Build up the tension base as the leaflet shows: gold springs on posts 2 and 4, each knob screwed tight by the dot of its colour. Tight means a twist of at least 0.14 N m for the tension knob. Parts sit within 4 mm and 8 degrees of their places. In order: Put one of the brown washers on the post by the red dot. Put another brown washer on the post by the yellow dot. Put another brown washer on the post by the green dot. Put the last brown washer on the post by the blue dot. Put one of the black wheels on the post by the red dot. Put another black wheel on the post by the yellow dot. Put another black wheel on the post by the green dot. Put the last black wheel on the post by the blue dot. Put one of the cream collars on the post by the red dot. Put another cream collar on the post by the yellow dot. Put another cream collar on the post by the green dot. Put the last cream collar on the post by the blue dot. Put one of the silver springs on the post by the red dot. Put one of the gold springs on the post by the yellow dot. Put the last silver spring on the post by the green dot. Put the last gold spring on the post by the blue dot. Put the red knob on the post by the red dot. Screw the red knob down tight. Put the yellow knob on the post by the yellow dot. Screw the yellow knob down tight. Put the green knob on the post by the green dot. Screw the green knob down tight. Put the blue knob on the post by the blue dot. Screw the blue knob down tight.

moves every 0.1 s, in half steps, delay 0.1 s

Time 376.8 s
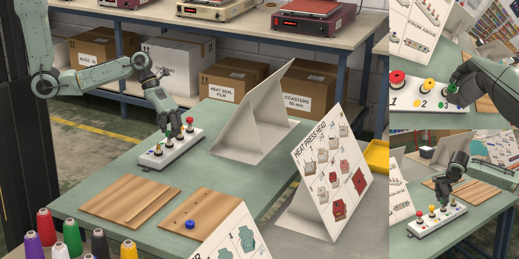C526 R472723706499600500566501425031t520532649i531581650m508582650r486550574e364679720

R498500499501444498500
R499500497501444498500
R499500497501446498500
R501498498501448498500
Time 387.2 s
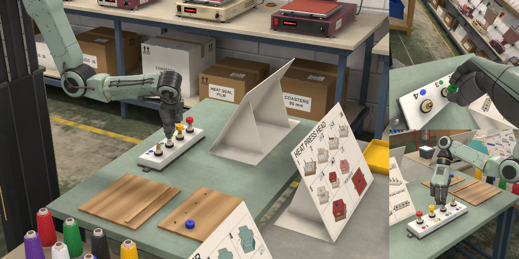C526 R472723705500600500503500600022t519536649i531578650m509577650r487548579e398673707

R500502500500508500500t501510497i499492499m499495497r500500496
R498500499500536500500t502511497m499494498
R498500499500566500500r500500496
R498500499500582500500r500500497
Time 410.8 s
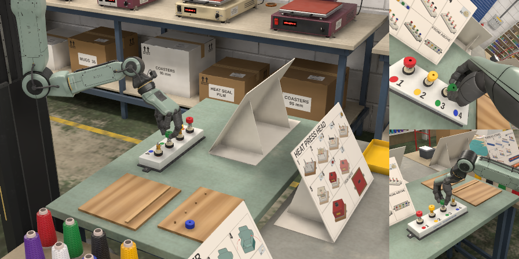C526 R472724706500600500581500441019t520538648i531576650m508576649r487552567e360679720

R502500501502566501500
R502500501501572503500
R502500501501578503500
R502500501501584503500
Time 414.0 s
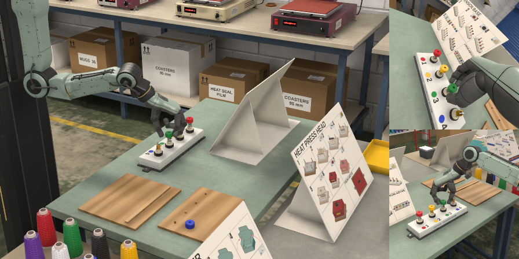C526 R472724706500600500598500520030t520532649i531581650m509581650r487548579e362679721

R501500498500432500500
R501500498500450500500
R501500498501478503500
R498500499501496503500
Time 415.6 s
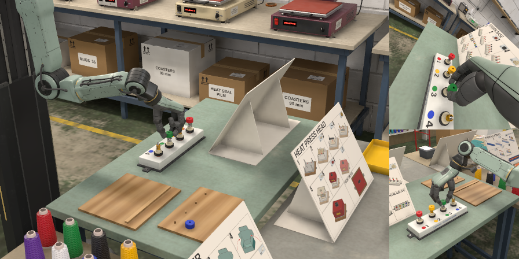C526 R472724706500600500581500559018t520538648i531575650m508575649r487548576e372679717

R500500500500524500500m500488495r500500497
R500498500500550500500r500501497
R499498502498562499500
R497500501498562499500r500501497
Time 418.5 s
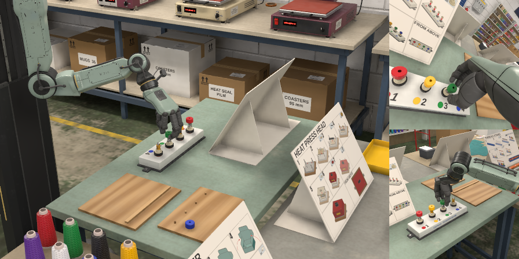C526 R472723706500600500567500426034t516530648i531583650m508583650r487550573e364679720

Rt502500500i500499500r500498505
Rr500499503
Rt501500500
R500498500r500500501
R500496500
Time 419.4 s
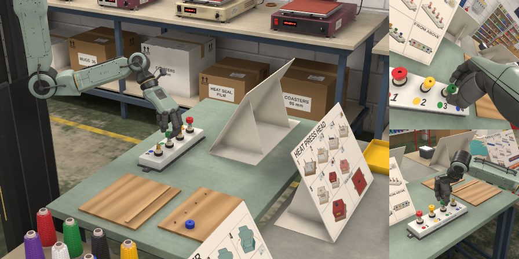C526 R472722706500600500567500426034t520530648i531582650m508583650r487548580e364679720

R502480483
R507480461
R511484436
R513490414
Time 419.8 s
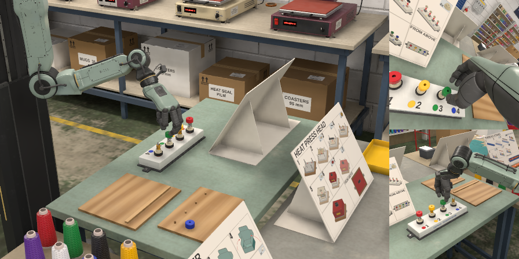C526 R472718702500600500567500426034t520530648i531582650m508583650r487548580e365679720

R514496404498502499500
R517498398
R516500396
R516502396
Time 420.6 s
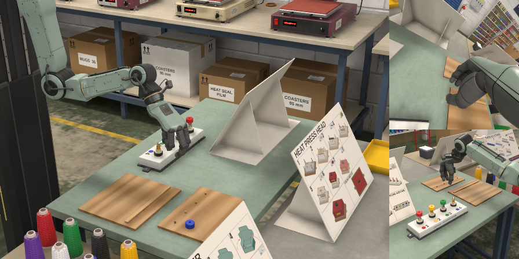C526 R479718659500600501566501425034t520530648i531582650m508583650r487548580e380678713

R518508396498502499500
R518510396
R515514397
R517516398
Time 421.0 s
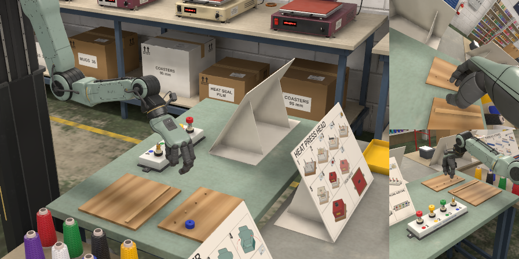C526 R483720636500600501565501424034t520530648i531582650m508583650r487548580e390675703

R517518398
R517520398498502499500
R517524403
R516526409
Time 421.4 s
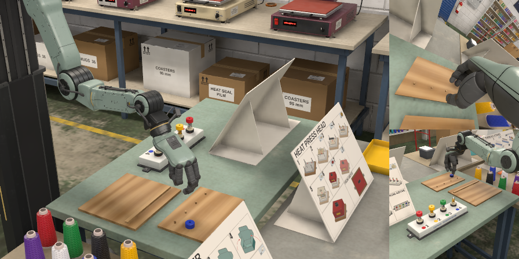C526 R486724613500600501565501424034t520530648i531582650m508583650r487548580e399669690

R512530425
R510532442
R506532463
R506528480
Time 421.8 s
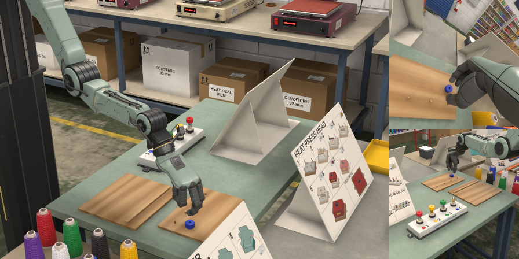C526 R489731596500600502565501424034t520530648i531582650m508583650r487548580e407660676

R504520493
R502510501498502499500
hold
R499502502
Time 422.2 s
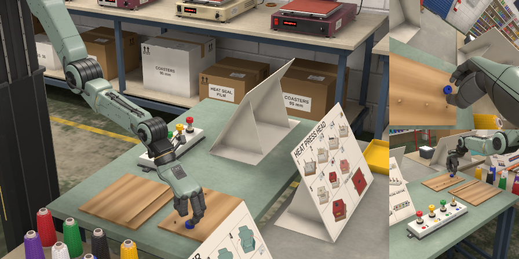C526 R489735593500600501564501423034t520530648i531582650m508583650r487548580e409657673

hold
hold
hold
R504510500
R506518501
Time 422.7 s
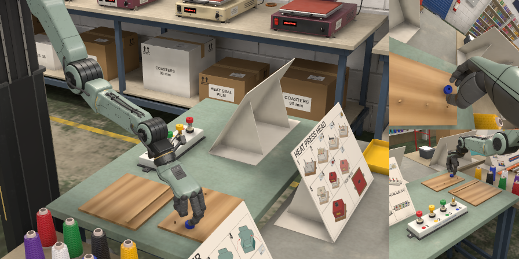C526 R489735593500600500564500423034t520530648i531582650m508583650r487548580e409657674

R504520500
R500520500
R500516500
R500508500
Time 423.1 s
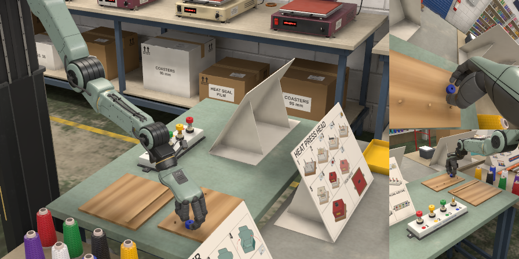C526 R490739593500600501564500423034t520530648i531582650m508583650r487548580e411655672

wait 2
R500500500
hold
Rt500501500i500499500m500498500
Rt500504500i500495500m500495500
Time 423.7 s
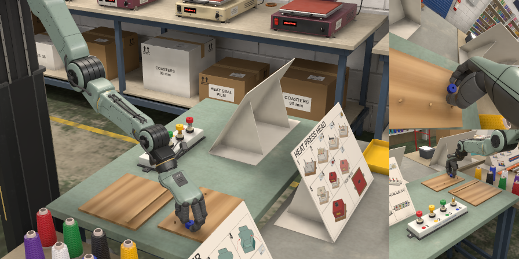C526 R490741593500600500564500423034t520530648i531582650m508583650r487548580e411655672

hold
Rt500504500i500495500m500495500
Rt500503500i500495500m500495500
Rt500503500i500495500m500495500
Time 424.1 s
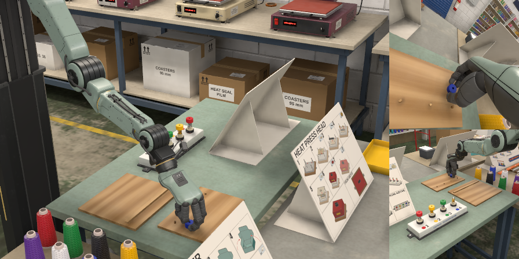C526 R490741593500600500564500423024t520534648i531577650m508577650r487548580e411655672

Rt500499500i500495500m499500500
Rt500503499i499499499m500499499
Rt500507498i499498499m500497498r500500497
Rt501508498i499499499r500500496
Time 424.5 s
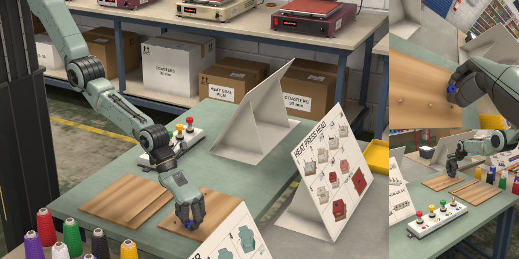C526 R490741593500600500564500423022t520534648i531574650m508575650r487548580e411655672

Rt500506499m500498499
Rm500497499r500500496
R500498500i500497499
R500490500t500507499i500496499r500500497
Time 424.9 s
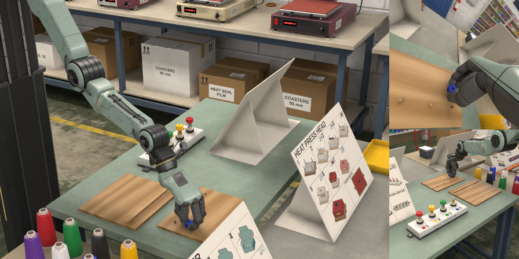C526 R490741593500600500564500423021t520535648i531575650m508575649r487548574e411655672

R499480502r500501497
R496466512500496500500m499496499r500501497
R493458526499490502500r500501497
R489458544500484500500t500508498i499496499r500501497
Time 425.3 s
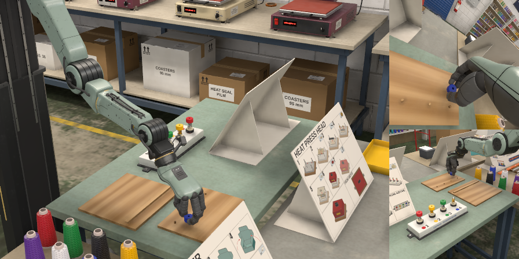C526 R490735594500600500566500425020t520535649i531574650m508575650r487549570e409658674

R483464559500480500500t500509498i499496499m500495499
R478470572502474501500m500495498r500502498
R478472586502468501500
R475476595502464501500
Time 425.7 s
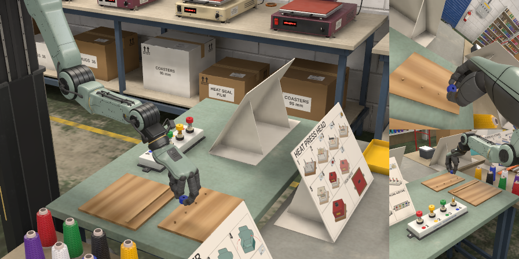C526 R486727608500600500578500437019t520536649i531574650m508574650r487551567e401666684

R473480601502464501500
R473482601502464501500
R473484601502464501500
R473488601504464502500
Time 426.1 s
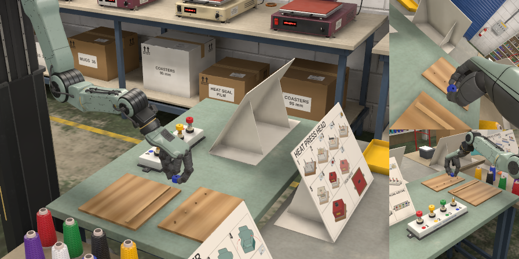C526 R480722630500600499592499460019t520536649i531574650m508574650r487552567e390674696

R473490601504462502500
R473490601502462501500
R472492602502464501500
R472494602504464502500
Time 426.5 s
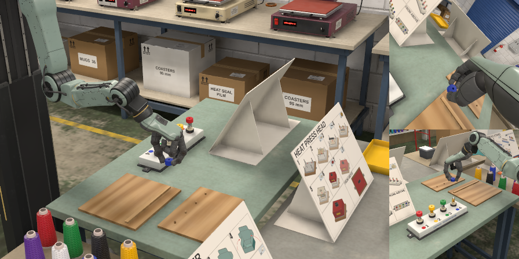C526 R474719652500600498599500487019t520536649i531574650m508574650r487552567e381677707

R473494601504462500500
R474496599503464499500
R474498594502466501500
R476500586504468502500
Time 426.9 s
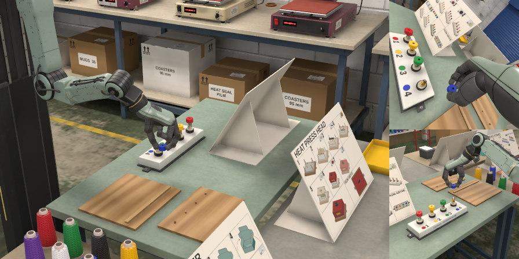C526 R467718674500600499599500514019t520536649i531574650m508574650r487552567e372679715

R480502573504474502500
R485506555502480501500
R490508540502484501500
R494508524502490501500
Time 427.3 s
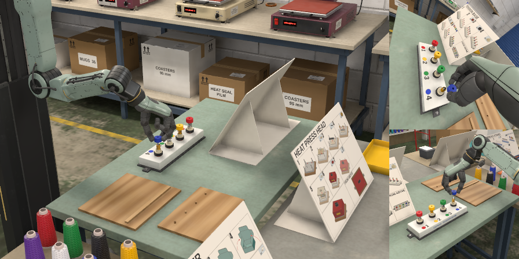C526 R463718689500600499595500531019t520536649i531574650m508574650r487552567e366679720

R497506510
R499504502503500499500
hold
hold
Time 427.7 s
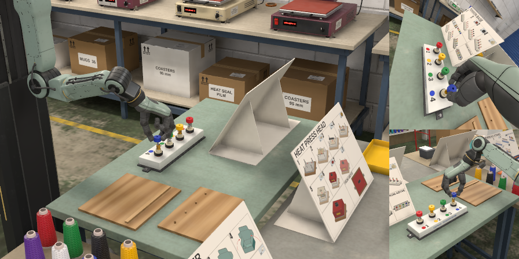C526 R463720691500600500594500534019t520536649i531574650m508574650r487552567e365679721

hold
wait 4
R502504501
R501508503
R501510503
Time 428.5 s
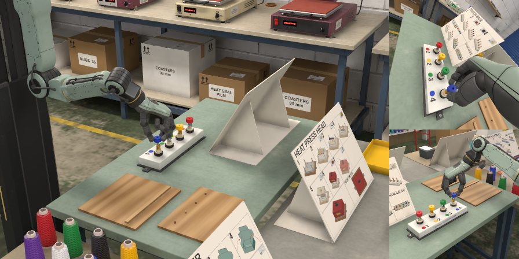C526 R463720691500600500594500534019t520536649i531574650m508574650r487552567e365679721

R500512500
Rt499509497m500496499
hold
hold
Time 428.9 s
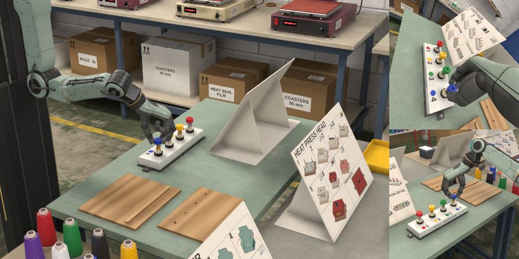C526 R463722691500600500594500534019t520536648i531574650m508575650r487552567e365679721

R500500500500526500500t500511497i499495499m500494498
R500500500500552500500
R499500502498560499500
R500500500498558499500
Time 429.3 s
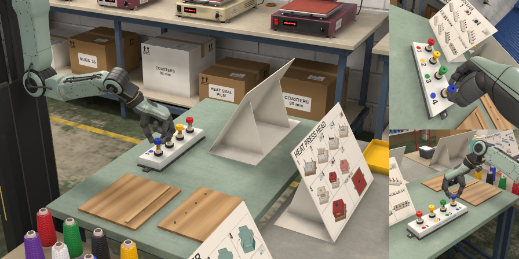C526 R463722691500600501600500509019t519536648i531574650m508575650r487552567e360679723

R500500500500554500500
R500500500500552500500
R500500500500538500500
hold
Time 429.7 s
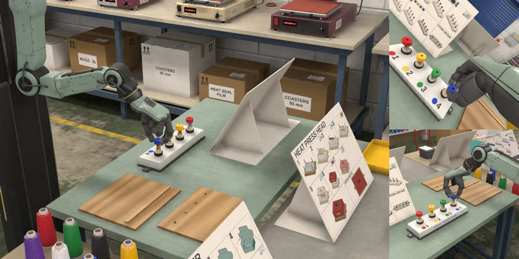C526 R463722691500600501595500469019t519536648i531574650m508575650r487552567e354678725

hold
R500500500499500502500
R497502501t500505499i500498499m500497499
R497502501500498500500t500499500i500501500m500500501
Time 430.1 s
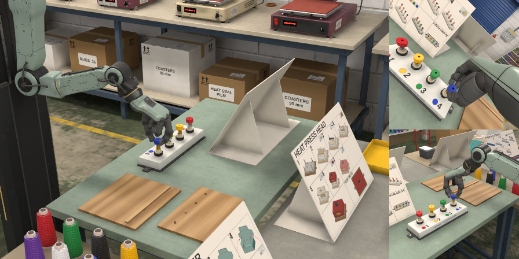C526 R463722691500600500594500466019t519536648i531574650m508575650r487552567e353678724

R496502500500496500500m500501500
R496502500500496500500t500499500
Rt500499500i500501500m500501499
R498502499500494500500t500498500
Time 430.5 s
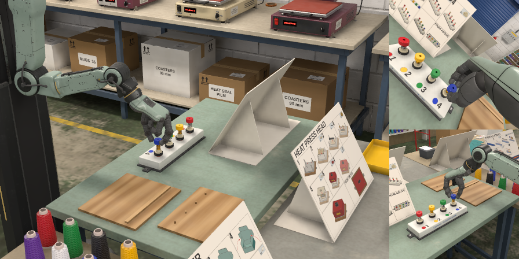C526 R463722691500600500595500468023t519535648i531576650m508577650r487552567e353678725

R498502499500476500500t500496500i499503500m500503500
R500500500500456500500t500498500i499503500m500503500
R501500498500448500500m500503500
R501500498500444500500i500502500r500499502
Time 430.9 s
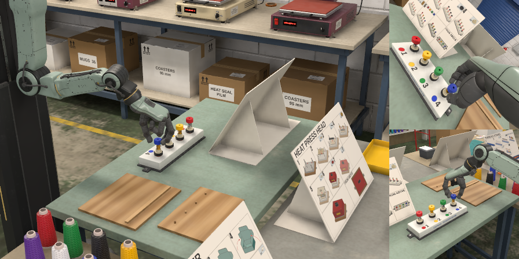C526 R462722691500600500600500491029t519532648i531579650m508580650r487552567e354679725

R501500498500440500500r500498506
R501500498502436501500r500497508
R502500496501430503500t501499501r500498508
R502500496499424502500r500499506
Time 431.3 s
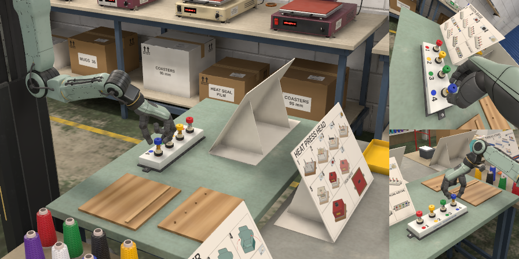C526 R463723691500600500593500538030t519532648i531581650m508581650r487549574e363679722

R501500498502418501500r500500504
R501500498501416503500
R503498499501416503500
R503498499501422503500
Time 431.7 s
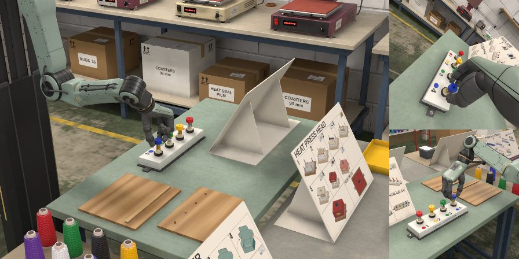C526 R463723690501600499553500585031t519531649i531581650m508581650r487548579e378678711

R503498499501452503500
hold
hold
R497498501500500500500
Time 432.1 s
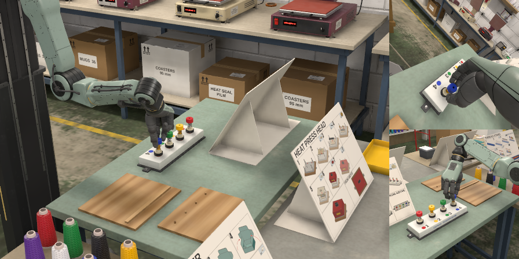C526 R463723690500600500526500597031t520531649i531581650m508581650r487549579e388676705

hold
hold
hold
hold
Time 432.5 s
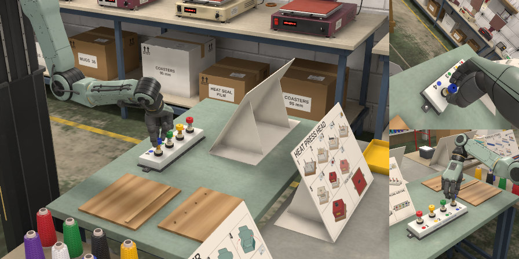C526 R463722690500600500526500597031t520531649i531581650m508581650r487549579e388676705

R500500500500502500500t500505500i500495500m500496500
Rt500506500i500493500m500494500
R500500500500504500500t500506500i500493500m500494500
Rt500505499i500498499m500499499
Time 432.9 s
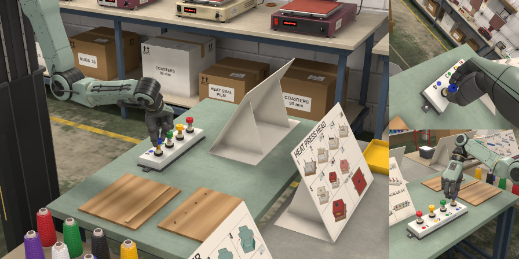C526 R463722690500600500527500596022t520535649i531577651m508577651r487549579e388676705

R500500500500504500500t500502499i500497499m500498499
Rt500506498i499495498m500496498r500500499
R500500500500502500500t501510497i499492498m500493498r500500496
R500500500500508500500t501513497i499491498m500493498
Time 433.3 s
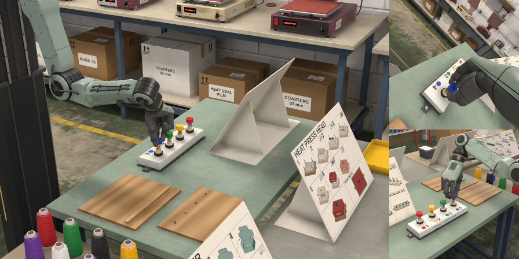C526 R463723691500600500529500596020t519537648i531576650m508577650r487549579e388676706

R498500499500538500500r500500496
R498500499500568500500r500500497
R498500499500582500500r500500497
R497500501498584499500r500501497
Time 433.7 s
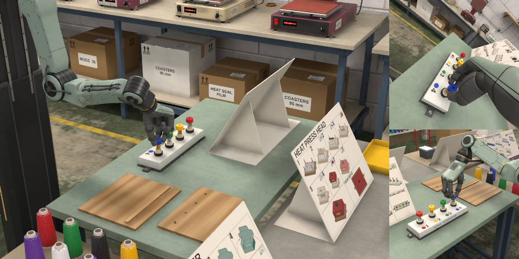C526 R463723691499600500561500579019t519537649i532575650m508576650r487549574e381678710

R497500501498582499500
R497500501498578499500t502512496r500501497
R497500501499570497500
R497500501499564497500r500501497
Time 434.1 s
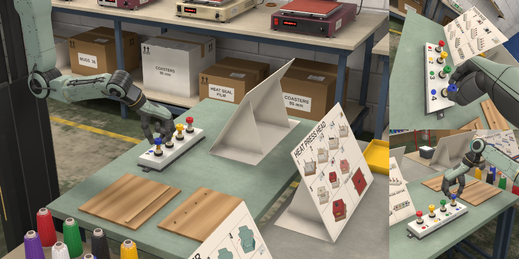C526 R463723691499600500595501531019t519537648i532574650m508576650r487550570e366679720

R497500501500560500500
R497500501500556500500
R499500502498554499500t503512497r500501499
R499500502498552499500
